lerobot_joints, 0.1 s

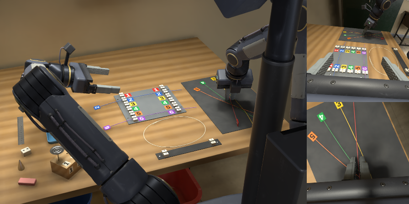R joints -15 26 -18 104 -35 33 42, 530 -262 16, 36 -13 -92, -33 -94 0, 8. L joints 22 44 17 68 40 82 71, 571 142 140, 0 -95 -31, -100 0 1, 110. Torso joints 328. Base. Camera -548 407 807, 79 -29 -55, -35 -94 -1
{"right_j1.pos": -15.3, "right_j2.pos": 26.1, "right_j3.pos": -18.4, "right_j4.pos": 103.7, "right_j5.pos": -34.7, "right_j6.pos": 33.0, "right_j7.pos": 42.0, "right_grip.pos": 7, "left_j1.pos": 21.7, "left_j2.pos": 43.5, "left_j3.pos": 17.0, "left_j4.pos": 68.1, "left_j5.pos": 40.3, "left_j6.pos": 81.5, "left_j7.pos": 71.5, "left_grip.pos": 100, "t1.pos": 328.4, "forward.pos": 0.0, "left.pos": 0.0, "turn_left.pos": 0.0}

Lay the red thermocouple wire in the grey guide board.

{"right_j1.pos": -15.2, "right_j2.pos": 26.2, "right_j3.pos": -18.4, "right_j4.pos": 103.7, "right_j5.pos": -34.7, "right_j6.pos": 32.9, "right_j7.pos": 42.0, "right_grip.pos": 5, "left_j1.pos": 21.7, "left_j2.pos": 43.5, "left_j3.pos": 17.0, "left_j4.pos": 68.0, "left_j5.pos": 40.3, "left_j6.pos": 81.5, "left_j7.pos": 71.5, "left_grip.pos": 100, "t1.pos": 328.4, "forward.pos": 0.1, "left.pos": 0.0, "turn_left.pos": 0.0}
